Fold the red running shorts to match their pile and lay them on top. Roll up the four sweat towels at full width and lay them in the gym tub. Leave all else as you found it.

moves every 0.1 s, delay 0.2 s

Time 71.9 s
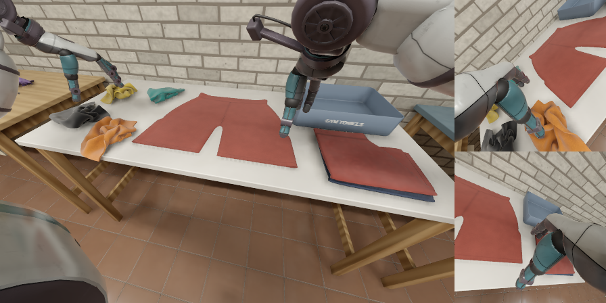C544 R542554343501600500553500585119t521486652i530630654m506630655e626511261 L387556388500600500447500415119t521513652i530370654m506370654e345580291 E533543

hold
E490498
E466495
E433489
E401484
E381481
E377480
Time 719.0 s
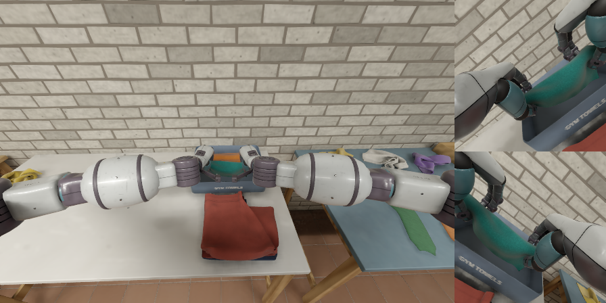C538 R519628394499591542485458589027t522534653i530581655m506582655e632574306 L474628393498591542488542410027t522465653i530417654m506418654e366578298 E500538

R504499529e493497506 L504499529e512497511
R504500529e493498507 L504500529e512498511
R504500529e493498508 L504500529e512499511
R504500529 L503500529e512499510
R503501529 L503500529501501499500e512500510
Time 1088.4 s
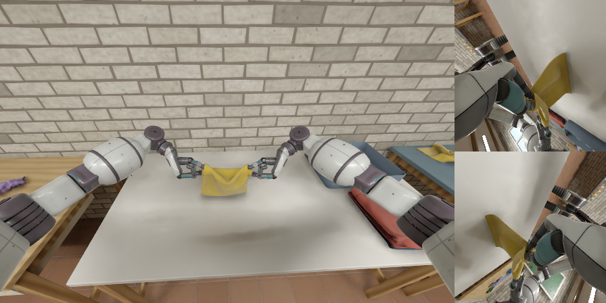C538 R526628383402521507505552415000t519547653i525569654m509555584e626594302 L469628382597521511501448585000t517453653i526435655m509445584e373593297 E500538

R500512484499500499500 L499512483
R500512484498500499500 L500512483499500501500
R500512483498500499500 L500511484498500501500
R500512484499500499500 L500512484498500501500
R500513484499500498500 L500513484499500501500
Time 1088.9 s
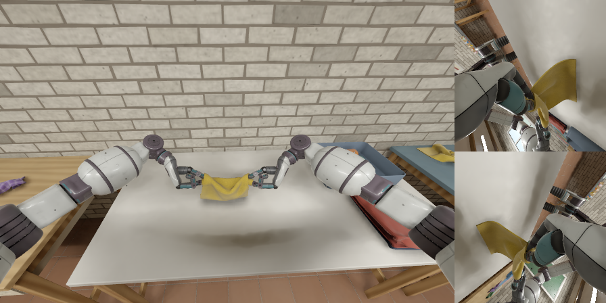C538 R526634374403523507505549413000t519547653i525569654m509555584e630596297 L469634373597523511502450587000t517453653i526435655m509445584e369595291 E500538

R500514485 L500513485499500502500
R500513486499500499500 L500514485499500502500
R500514485499500498500 L500514486499500502500
R500514485499500498500 L500514486499500502500
R500513486499500498500 L500514486
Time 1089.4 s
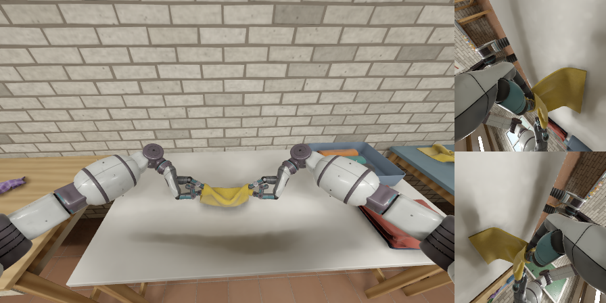C538 R526642366404525507506548412000t519547653i525569654m509555584e634599291 L470642365596526511503453588000t517453653i526435655m509445584e365597286 E500538

R500514486499500498500 L500514486499500502500
R500515487499500498500 L499514486499500503500
R500515487500500498500 L500515486
R500515487500500497500 L500516486499500502500
R500515487499500497500 L500515487499500503500
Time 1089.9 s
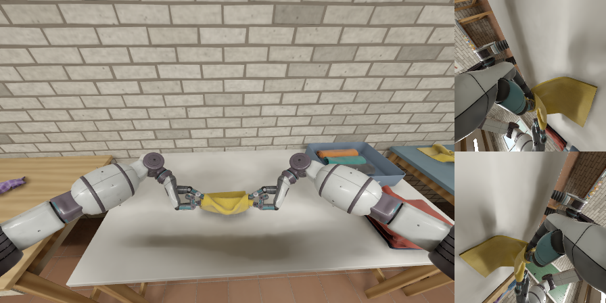C538 R526650359405529507508546412000t519547653i525569654m509555584e636600287 L470649357595530511505454589000t517453653i526435655m509445584e363599282 E500538

R499515487498500497500 L500515488499500503500e496499496
R500516487499500497500 L501515487499500503500
R500515488499500497500 L500515487499500503500
R500514487499500497500e503499496 L500515487499500503500
R500515486499500497500e503499496 L500515487499500503500
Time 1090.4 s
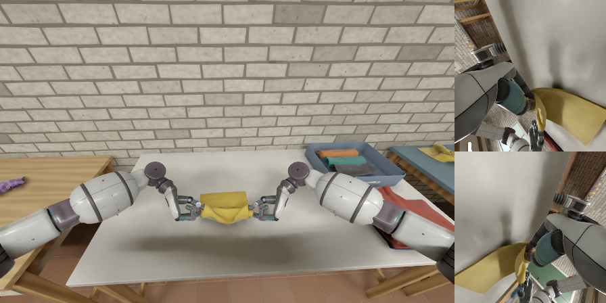C538 R526658351406534507510545411000t519548653i525569654m509555584e638602283 L470658350593534510507456589000t517453653i526435655m509445584e361599279 E500538

R500514487500500497500 L500514487500500503500
R500515486500500497500 L500514486500500503500
R500512486499500497500 L500513486499500503500
R500507491 L500507491
L500502497500500501500
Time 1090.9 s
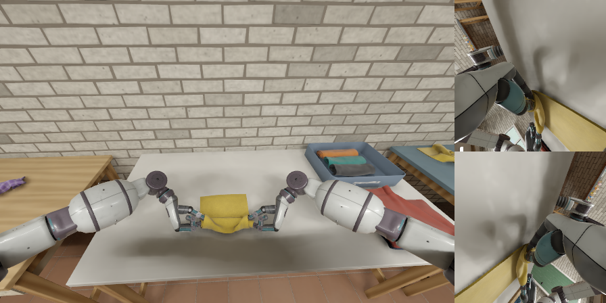C538 R526667343409540506513543411000t519548653i525569654m509555584e640603280 L470667342591540510509457590000t517453653i526435655m509445584e360601275 E500538

hold
hold
hold
hold
L500499499
hold
